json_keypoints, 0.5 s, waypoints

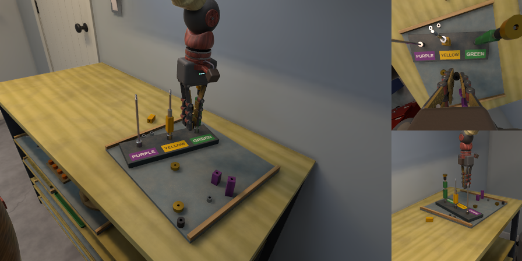R 616 -259 150, 0 1 -100, 87 -50 -1, 16. Base. Camera 107 -547 496, 74 40 -54, 51 -85 8
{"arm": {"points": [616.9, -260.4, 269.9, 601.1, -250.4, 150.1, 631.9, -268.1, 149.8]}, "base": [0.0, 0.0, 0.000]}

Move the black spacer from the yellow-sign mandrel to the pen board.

{"arm": {"points": [608.8, -287.9, 175.3, 595.2, -279.7, 55.3, 623.1, -295.7, 55.3]}, "base": [0.1, 0.0, 0.000]}
